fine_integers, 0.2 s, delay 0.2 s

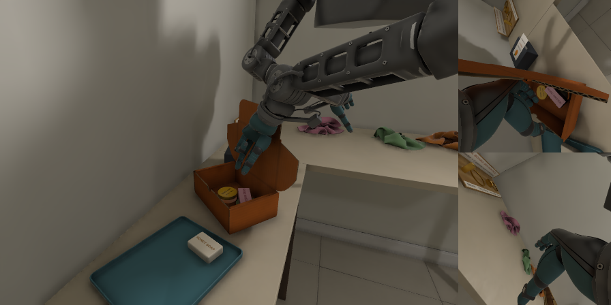R -32 -9 202, -63 -12 -77, -27 -89 37, 96, tips 15 -12 123, 21 106 124, 4 106 125, -13 107 122. L 349 198 144, 50 27 -82, 3 94 33, 46, tips 15 -16 125, 24 -77 125, 6 -77 125, -10 -40 66. Base. Camera 454 733 419, -12 -91 -40, -99 13 0
-3203,-895,20152,26689,-5597,-9084,9600,1495,-1205,12306,2109,10565,12424,396,10633,12532,-1254,10669,12162,34914,19761,14417,1587,25858,4260,4576,1533,-1633,12452,2404,-7723,12543,601,-7693,12524,-996,-3987,6609,0,0,0

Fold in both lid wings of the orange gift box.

-3077,-1030,20384,21360,-11345,-11056,9600,1492,-1200,12307,2112,10562,12425,393,10631,12533,-1256,10666,12164,29603,28556,15931,4926,21855,6239,4600,1545,-1623,12437,2401,-7728,12540,598,-7698,12520,-995,-3986,6619,-7,-18,0
